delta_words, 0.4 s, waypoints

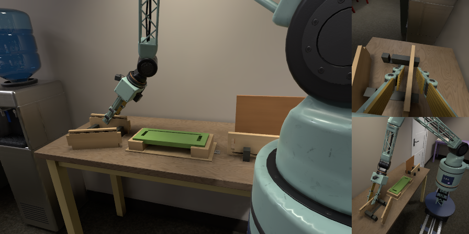R -336 346 980, -63 75 20, 30 0 95, 40. Camera 431, -2 34 94, 100 5 0

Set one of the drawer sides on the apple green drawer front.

R right 1 down 36 tipaway 0
